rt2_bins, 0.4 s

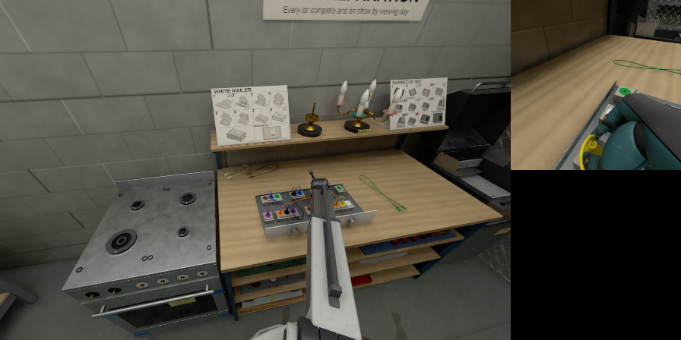R 735 -384 60, 55 14 -82, 12 -99 -9, 1, tips 15 33 123, 17 65 123, 7 32 70, -7 29 65, -17 31 57. Base. Camera 38 150 825, 77 -18 -61, -23 -97 0

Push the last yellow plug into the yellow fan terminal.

0 126 129 130 128 128 128 248 128 128 128 128 127 127 127 130 138 127 129 135 127 128 136 128 128 128
